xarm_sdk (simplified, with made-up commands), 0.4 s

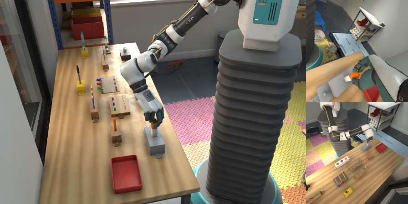R 415 -362 122, 0 0 -100, 43 91 0, 13, tips 15 32 124, 24 60 125, 5 59 125, -10 42 56, -22 42 51. Base. Camera 1201 -44 804, -76 -31 -57, -37 93 -1
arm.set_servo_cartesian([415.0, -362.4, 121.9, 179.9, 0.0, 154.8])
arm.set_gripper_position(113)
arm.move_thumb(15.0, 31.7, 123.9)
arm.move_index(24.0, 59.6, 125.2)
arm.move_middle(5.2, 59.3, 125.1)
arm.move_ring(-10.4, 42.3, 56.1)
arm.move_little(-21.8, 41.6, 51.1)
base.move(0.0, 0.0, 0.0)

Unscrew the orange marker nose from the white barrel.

arm.set_servo_cartesian([415.7, -360.8, 121.9, 179.4, -0.4, 190.6])
arm.set_gripper_position(175)
arm.move_thumb(14.7, 26.9, 123.9)
arm.move_index(23.8, 63.8, 125.5)
arm.move_middle(5.1, 63.8, 125.2)
arm.move_ring(-10.1, 42.2, 56.2)
arm.move_little(-21.0, 40.8, 51.6)
